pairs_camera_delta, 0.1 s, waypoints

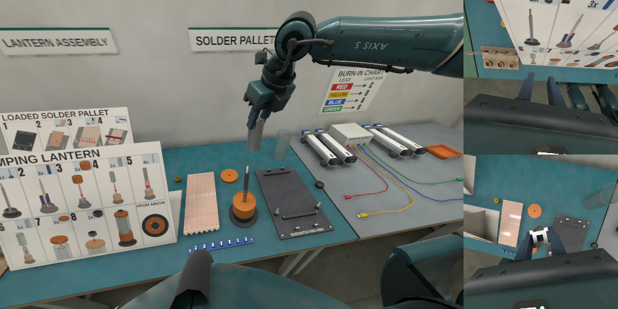R 70 -91 439, -20 54 82, 83 -35 43, 31. L -507 130 280, 0 64 77, 100 -1 0, 27. Base. Camera 1277, 0 -76 -64

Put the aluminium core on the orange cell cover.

R: position x=+0 y=+2 z=-40 rotation rx=+0.2 ry=-10.4 rz=-8.7 grip=-6 | L: position x=-1 y=+0 z=+0 rotation rx=+0.3 ry=-0.1 rz=+0.1 | base forward=+0 left=+0 turn_left=+0.0
